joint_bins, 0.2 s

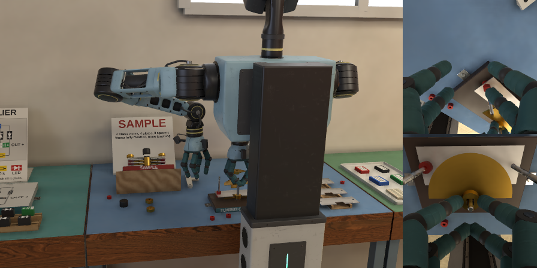R joints 70 10 -106 117 -112 81 21, 221 31 90, -9 0 -100, 0 -100 0, 15, tips 19 -15 130, 19 16 131, -19 5 127, -19 -5 127. L joints 83 59 -114 135 -110 69 34, 290 168 107, -7 -6 -100, 71 -71 0, 40, tips 18 28 131, 19 -29 131, -19 -28 131, -19 28 131. Torso joints 757. Base. Camera -1211 458 666, 95 -19 -26, -19 -98 2

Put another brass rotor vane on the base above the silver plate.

128 128 128 128 128 128 128 0 128 128 128 128 127 127 128 128 128 128 128 128 128 128 128 128 128 128 128 92 128 128 128 128 128 128 128 128 128 128 128 128 128 128 128 128
